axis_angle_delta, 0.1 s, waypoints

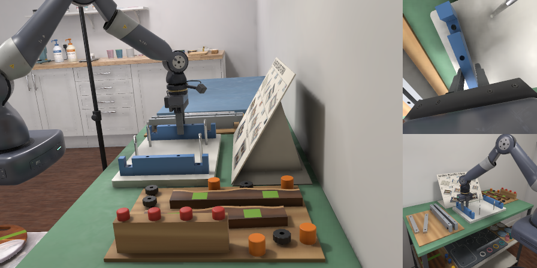R 529 243 54, 1 0 -100, 0 -100 0, 28. Base. Camera 736 -912 379, -12 95 -28, 99 10 -7

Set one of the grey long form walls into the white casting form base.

position: 0.0 0.0 1.9; rotation: -0.13 0.98 0.14 0.4
base: 0.0 0.1 0.0
